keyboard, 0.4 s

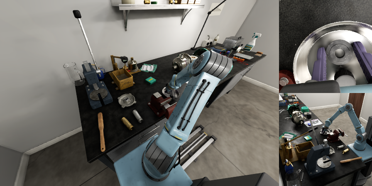R 248 578 627, -14 91 38, 94 0 35, 44. Camera 1506, 0 69 73, 100 0 0

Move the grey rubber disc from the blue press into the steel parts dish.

> d1 z9
